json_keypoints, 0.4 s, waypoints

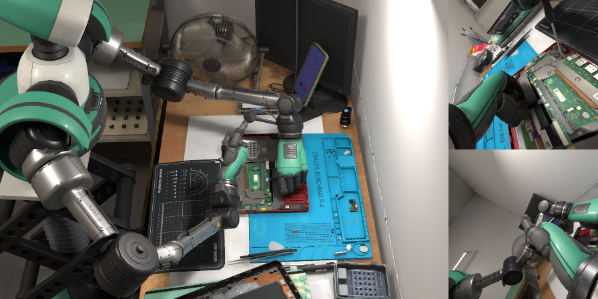R 393 3 215, -48 80 36, 88 45 17, 0, tips 54 100 77, 23 47 57, 5 45 53, -13 42 46, -29 41 43. L 555 -10 10, 0 1 -100, 6 100 1, 0, tips 18 -35 106, 18 -58 108, 7 -43 74, -10 -40 65, -21 -39 59. Base. Camera 439 -1183 1246, -2 73 -68, 100 -3 -6
{"right": {"points": [450.1, -92.9, 171.7, 383.9, -1.4, 213.6, 401.5, 7.5, 217.1], "thumb": [53.7, 99.7, 77.5], "index": [22.8, 46.5, 56.5], "middle": [5.2, 44.7, 53.3], "ring": [-12.7, 41.9, 46.3], "little": [-28.9, 40.5, 43.5]}, "left": {"points": [555.5, -11.9, 130.2, 555.7, -0.2, 10.3, 554.4, -20.6, 10.1], "thumb": [17.9, -35.5, 106.1], "index": [18.3, -58.4, 108.0], "middle": [6.5, -43.5, 74.2], "ring": [-9.7, -39.8, 65.5], "little": [-21.2, -39.0, 59.2]}, "base": [0.0, 0.0, 0.000]}

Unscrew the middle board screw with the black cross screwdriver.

{"right": {"points": [471.2, -81.1, 169.7, 378.6, -16.1, 211.0, 392.3, -1.9, 214.4], "thumb": [54.6, 99.6, 77.3], "index": [23.5, 48.3, 54.5], "middle": [5.1, 47.3, 52.4], "ring": [-12.9, 44.0, 45.4], "little": [-29.7, 42.1, 42.2]}, "left": {"points": [555.1, -11.1, 123.8, 555.0, 2.6, 4.1, 553.8, -20.0, 3.6], "thumb": [17.9, -35.4, 106.1], "index": [17.2, -63.4, 110.0], "middle": [6.5, -43.9, 74.8], "ring": [-9.7, -39.8, 65.6], "little": [-20.7, -38.4, 58.6]}, "base": [-0.3, -0.2, 0.000]}
